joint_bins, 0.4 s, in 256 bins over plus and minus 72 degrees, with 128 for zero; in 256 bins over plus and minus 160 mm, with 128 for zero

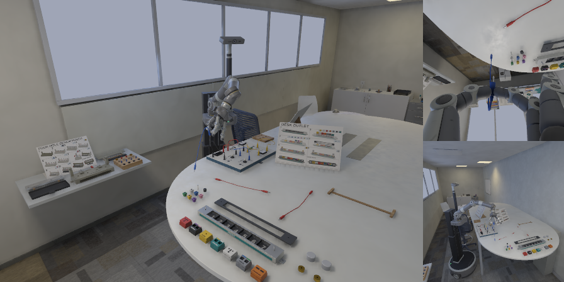R joints -15 52 -41 54 -23 73 -42, 824 -192 299, 23 -58 -79, 96 29 6, 4, tips 0 -16 159, 30 106 172, 0 11 161, -30 95 176. Torso joints 973. Base. Camera 2302 -458 798, -92 17 -35, 19 98 -2

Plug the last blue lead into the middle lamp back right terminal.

128 128 128 128 128 128 128 0 128 124 131 128 128 128 128 134 132 128 128 128 128 128 128 128
